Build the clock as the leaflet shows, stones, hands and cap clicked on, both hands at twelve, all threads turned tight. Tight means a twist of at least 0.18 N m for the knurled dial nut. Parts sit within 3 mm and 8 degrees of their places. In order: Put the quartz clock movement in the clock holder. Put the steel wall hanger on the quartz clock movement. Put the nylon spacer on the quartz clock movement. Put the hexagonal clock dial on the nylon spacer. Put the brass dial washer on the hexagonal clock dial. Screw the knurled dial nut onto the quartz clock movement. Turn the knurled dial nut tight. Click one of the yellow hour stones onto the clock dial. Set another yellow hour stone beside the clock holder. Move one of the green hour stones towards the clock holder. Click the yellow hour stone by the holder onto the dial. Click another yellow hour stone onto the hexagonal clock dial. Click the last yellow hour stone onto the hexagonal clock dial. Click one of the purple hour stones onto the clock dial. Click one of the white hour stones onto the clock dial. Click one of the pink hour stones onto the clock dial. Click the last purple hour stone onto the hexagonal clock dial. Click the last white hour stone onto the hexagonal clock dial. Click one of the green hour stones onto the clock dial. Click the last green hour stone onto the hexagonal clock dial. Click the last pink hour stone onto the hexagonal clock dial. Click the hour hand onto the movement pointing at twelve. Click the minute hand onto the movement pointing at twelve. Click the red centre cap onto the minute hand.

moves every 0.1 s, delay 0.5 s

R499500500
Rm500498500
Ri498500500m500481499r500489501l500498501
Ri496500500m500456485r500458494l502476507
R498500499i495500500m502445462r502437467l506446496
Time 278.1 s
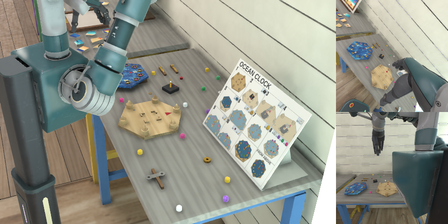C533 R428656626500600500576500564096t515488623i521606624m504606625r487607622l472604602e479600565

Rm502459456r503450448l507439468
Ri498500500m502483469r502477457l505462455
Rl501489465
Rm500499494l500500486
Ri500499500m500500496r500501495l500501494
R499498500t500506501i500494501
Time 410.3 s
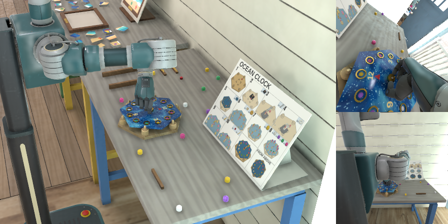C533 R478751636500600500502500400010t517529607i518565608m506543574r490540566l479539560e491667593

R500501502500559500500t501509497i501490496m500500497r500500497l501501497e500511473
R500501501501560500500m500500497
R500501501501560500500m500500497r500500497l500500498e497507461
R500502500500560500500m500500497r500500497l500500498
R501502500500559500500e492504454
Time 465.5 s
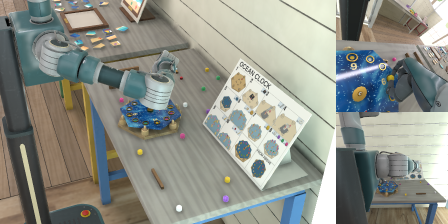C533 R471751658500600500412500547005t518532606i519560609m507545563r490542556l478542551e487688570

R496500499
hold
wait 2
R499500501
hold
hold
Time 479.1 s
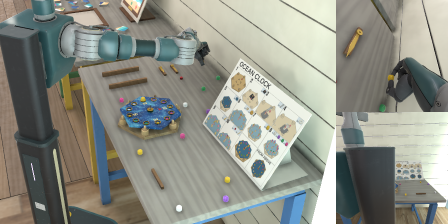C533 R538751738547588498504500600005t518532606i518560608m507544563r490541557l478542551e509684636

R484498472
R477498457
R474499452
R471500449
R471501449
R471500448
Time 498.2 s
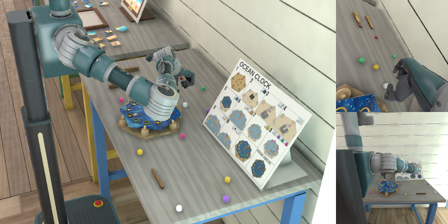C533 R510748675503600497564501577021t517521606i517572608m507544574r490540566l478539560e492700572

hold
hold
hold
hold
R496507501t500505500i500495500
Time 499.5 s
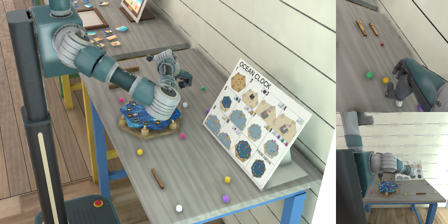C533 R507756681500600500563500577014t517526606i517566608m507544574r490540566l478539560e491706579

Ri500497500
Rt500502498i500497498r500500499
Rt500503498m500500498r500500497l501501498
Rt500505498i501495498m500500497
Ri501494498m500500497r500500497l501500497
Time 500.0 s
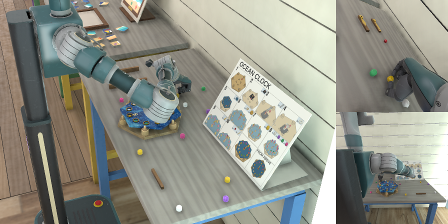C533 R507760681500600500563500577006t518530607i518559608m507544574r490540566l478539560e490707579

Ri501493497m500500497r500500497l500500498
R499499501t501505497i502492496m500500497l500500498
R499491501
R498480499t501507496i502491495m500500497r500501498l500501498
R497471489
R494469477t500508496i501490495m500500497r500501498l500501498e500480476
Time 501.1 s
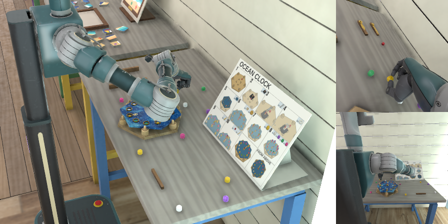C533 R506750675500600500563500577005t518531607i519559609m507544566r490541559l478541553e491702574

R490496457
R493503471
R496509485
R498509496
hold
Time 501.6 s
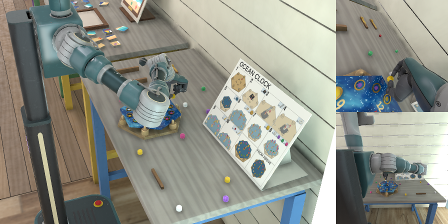C533 R501746652500600500563500577005t518531607i518559609m507545564r490542557l478542552e480692550

hold
hold
hold
hold
hold
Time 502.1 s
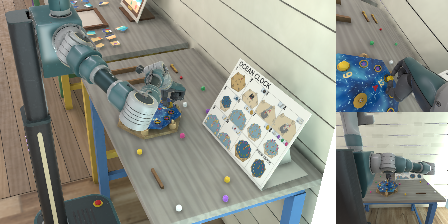C533 R500748644500600500563500577005t518531607i518559609m507545563r490543556l478542551e475689543

hold
R498500503
R497501505
R497503504
R497506502
R498507501
R498507501
R499509500
R499511500
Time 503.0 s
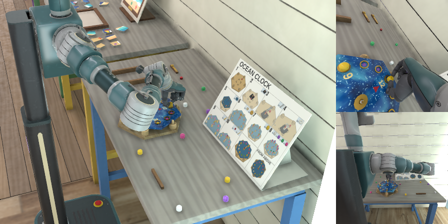C533 R499748645500600500563500577005t518531607i518559609m507545563r490543556l478542551e475690544

R499511500
R499509501
R499504501
R499499501
R499498501
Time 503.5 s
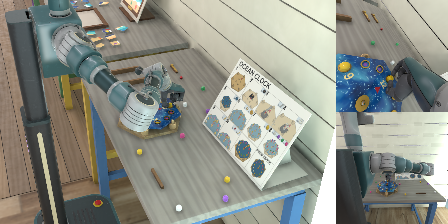C533 R499750645501600501563499577006t518532607i518559608m507545563r490543556l478542551e475691544

hold
hold
Rt501507496i502492496
R499498500500501500500t500503499i500497499
Rt500499500i500501500
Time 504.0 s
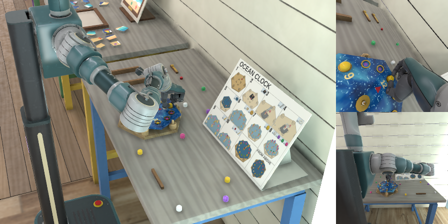C533 R499750645500600500563500577005t518532607i518559608m507545563r490543556l478542551e475691544

R498497500500500500500t500498500
R497489499500498499500t500497500i500502499
R496481495500496499500t500497500i500503500
R490484482500491500500t499494499i499509499m500499504r500500503l501498502
R484494468500485501500t499492499i499511499m500499507r500499504l501498503
R480501460499481500500t499495499m500498507r500497504l501498505
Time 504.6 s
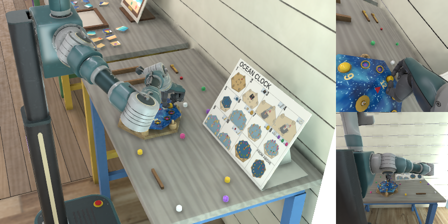C533 R499750645500600500564500577007t518531607i518560609m507545563r490543556l478542551e475691544

R479502459500480500500i499504500m499500506r500498505l500499504
R479502460500480500500m499500504r500500504
R480502460500480501500r500500504l500500502
R480502460499480500500
R480503460500480500500m500500501r500500502l501500502
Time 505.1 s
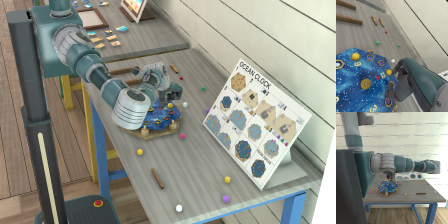C533 R493745632501600500545500589020t517522606i517571607m507543570r490540560l479539555e465680533

R479503460500480500500
R479502460499480501500e470480492
R479502460499479501500l500500501e472485494
R480502460500479500500
R479502460500479500500
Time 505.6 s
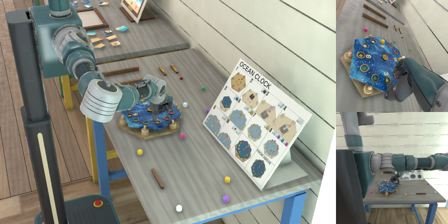C533 R484746613500600500515500599021t517522606i517572608m506543574r490540565l479539558e447666523

R480502462500480500500
R483508470499484501500
R489514480499489501500
R494511491
R498505497
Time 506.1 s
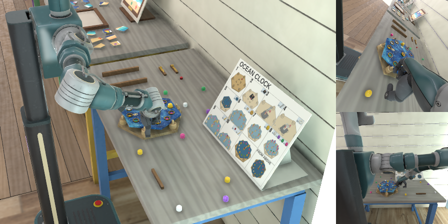C533 R473747591501600500477500597021t517522606i517572608m506543574r490541566l479539560e433657520

hold
hold
hold
hold
hold
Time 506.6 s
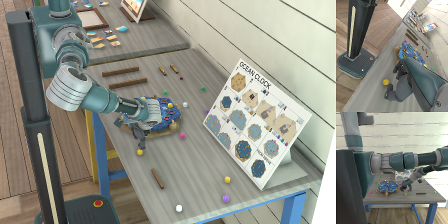C533 R470751583500600500465500594021t517522606i517572608m506543574r490541566l479539560e430656520

hold
hold
R501500502
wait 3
R501507501t500503500i500497500
R503515502t501505500i501495500
R504521502
R503521502t500503500i500495500
R501516502i500495500
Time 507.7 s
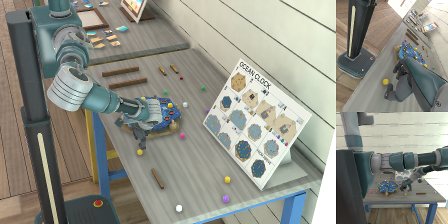C533 R470751584500600500465500594021t517522606i517572608m506543574r490541566l479539560e431656520

R499511502t500501500i501495500
R499505501t500502500i500495500
R499502500t500503500i500495500
Rt500504500i500495500
R499500501t500504500i500495500
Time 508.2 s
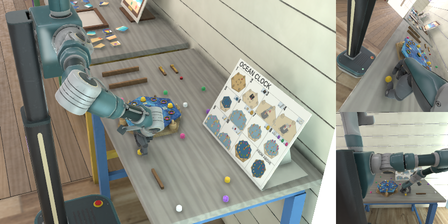C533 R472760584500600500465500594012t517527606i517565608m506543574r490541566l479539560e437660521

Rt500500499i500498499
Rt501503498i501496497m500500498r500500499l500501498
Rt501507496i502493495m500500497r500500497l501500497
Rt501509496i502492495m500500497l501500497
Rt501509496i502490495m500500497r500500497l501500497
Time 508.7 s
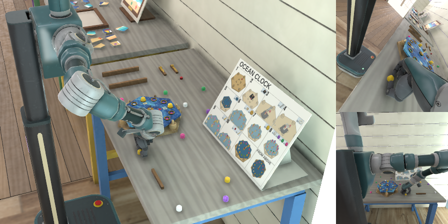C533 R472761584500600500465500594006t517531607i518559609m506543574r490541566l479539560e438661521

R499498501m500500497r500500497
R499488501i501489495m500500497l500500498
R499478503500498500500i501489494m500500497r499500497l500500498
R496471515500494500500
R492472530500488500500t500508496m500500497r500501497l500501498
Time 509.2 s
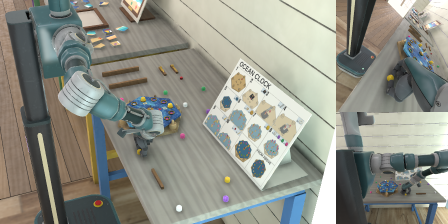C533 R472761584500600500465500594004t518532606i519560608m506543571r491540563l479539556e438661521

R489480542500483500500
R487490548500480500500m500500497r500501498l500501498
R486495550500480500500
R486495550500480500500m500501499r499501499l500501499
R486494550500479501500
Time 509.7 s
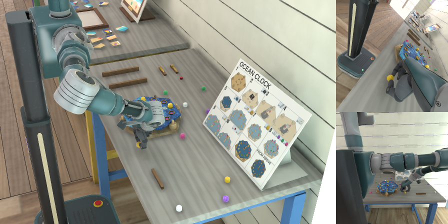C533 R470751589500600500458500591004t518532606i518560608m506543566r490540559l479540553e436659521

R485494550500479501500
R486495548501480500500m500501499r500501499e550530534
R486497544501482500500e545526535
R490503531500488500500
R493510517500493500500
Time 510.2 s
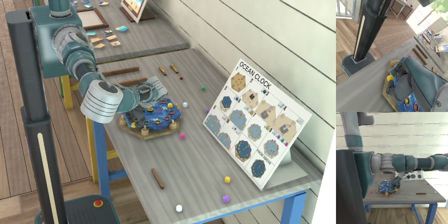C533 R463747612500600500429500570004t518532606i518560608m506544563r490542557l478541551e456673527

R496509505
R498504501
hold
hold
hold
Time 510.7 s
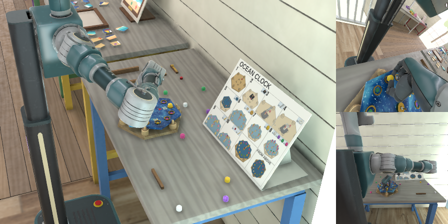C533 R458749630500600500413500549005t518532606i518560608m506545562r490543556l478541551e475686542

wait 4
R498500501
hold
hold
R499500500
R500501499
R500503499
R499505500
R499507500
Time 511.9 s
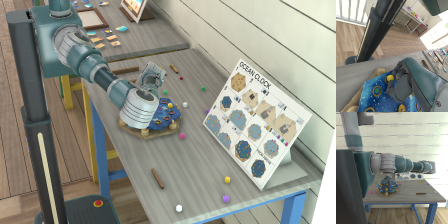C533 R458749630500600500413500549005t518532606i518560608m506545562r490543556l478541551e475687542

R498507501
R498509500
R498511500
R498510500
hold
R498502499
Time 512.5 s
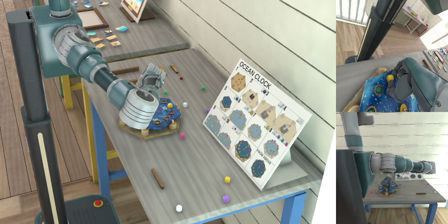C533 R458751630500600501413500549005t517532606i518560608m506545562r490543556l478541551e475687542

R498497499
R498497500
hold
hold
hold
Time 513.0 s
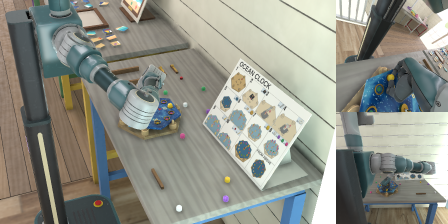C533 R459752630500600501413500549005t517532606i518560607m506545562r490543556l478541551e475688542

Rt501506497i501492496
R498498500500501500500t500502499i500497499
Rt500499500i500501500
R498497500500500500500t500498500
R500489499t500498499i500502499
R504480495500502500500t500498499i500503499
R518484482500509499500t500495501i499507500m500499503r500499502l500499501
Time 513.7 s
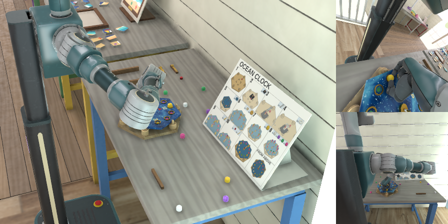C533 R459751630500600500413500549005t517532607i518559608m506545562r490543556l478541551e475687542

R531495468499515500500t500491501i499510500m500499506r500497503l501497503
R538502459499518500500t500493501i499508500r500498506l501498505
R539503459500518500500t500497499m500500506r500499504
R540502460500519499500m500500506r500500503l500500502
R539502459500519499500t500500499r500500502l500500502
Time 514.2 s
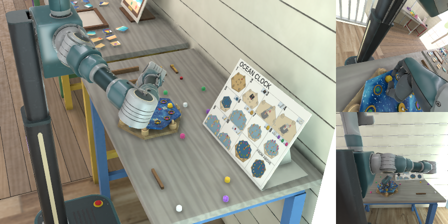C533 R460746628500600501414499551010t517529606i518563608m506545562r490543556l478541551e471683538

R539502459499519499500m500500503r500500502
R539502459499518500500r500500502
R539502459500518500500r500500502l500500502
R538502459500519499500r500500502
R538502459499519499500r500500502
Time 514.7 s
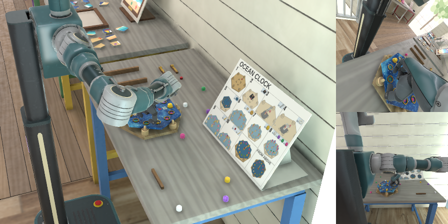C533 R481746607500600500437499577021t517522606i517572608m506544573r490540562l478539556e456673527

R538502459499519499500
R539502460499519500500l501500501
R538501460500519499500
R538501460500518499500
R538501459499518499500
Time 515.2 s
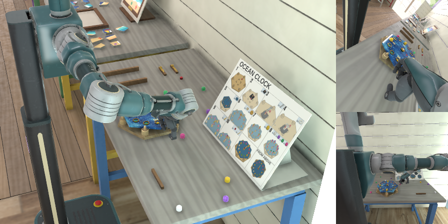C533 R500748589500600501462499592021t517522606i517572608m506544574r490540565l478539559e451669525

R538502460499518500500
R538502460499519500500
R538502460500519499500
R537501462500518499500e521512512
R531503467499515499500e521510513
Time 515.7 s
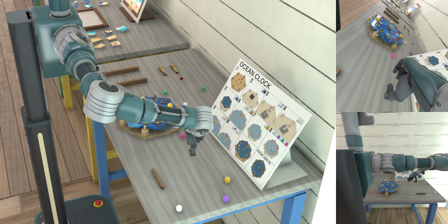C533 R520749568500600501493499600021t517522606i517572608m506544574r490540566l479539560e453671526

R524503476499512499500
R512502487499507499500
hold
hold
hold
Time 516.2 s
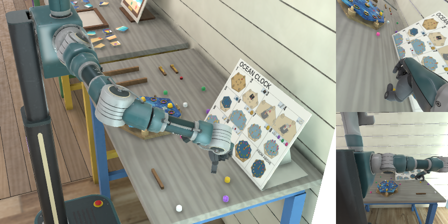C533 R540750548499600501525499597021t517522606i517572608m506544574r490540566l479539560e462676531

hold
hold
hold
hold
hold
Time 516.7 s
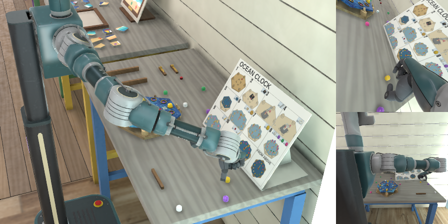C533 R545751543500600500533500594021t517522606i517572608m506544574r490540566l479539560e464677532

hold
R498498501
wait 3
R503506506t500503500i500497500
R507514509t500505500i500495500
R507520510
R504520506i500495500
R501516503i501495500
R499511502t501502500i501495500
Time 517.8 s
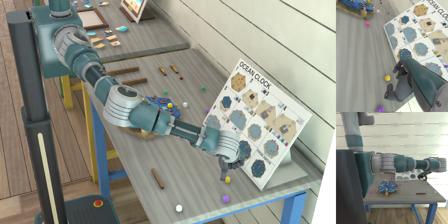C533 R545751543500600500533500594021t517522606i517572608m506544574r490540566l479539560e464678532

R499505501t501503500i501495500
R498502501t500503500i500495500
Rt500504500i500495500
Ri501495500
Rt500500499i500498498
